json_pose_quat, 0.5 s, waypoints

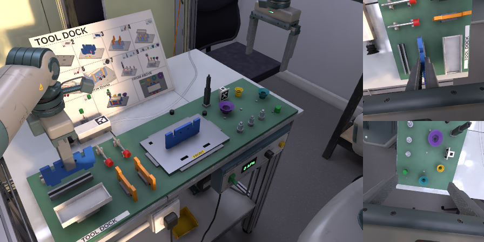R 553 -315 1051, 0 0 -100, 100 2 0, 128. L 580 338 964, 1 0 -100, -100 -2 -1, 8. Base. Camera 60 400 1485, 60 -46 -65, -60 -80 2
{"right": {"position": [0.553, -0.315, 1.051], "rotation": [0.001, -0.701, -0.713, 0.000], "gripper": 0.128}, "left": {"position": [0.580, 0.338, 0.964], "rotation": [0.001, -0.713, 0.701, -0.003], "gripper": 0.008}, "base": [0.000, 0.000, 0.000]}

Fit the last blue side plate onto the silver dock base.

{"right": {"position": [0.554, -0.316, 1.051]}, "left": {"position": [0.523, 0.146, 0.981], "rotation": [0.002, -0.713, 0.701, -0.001], "gripper": 0.000}}
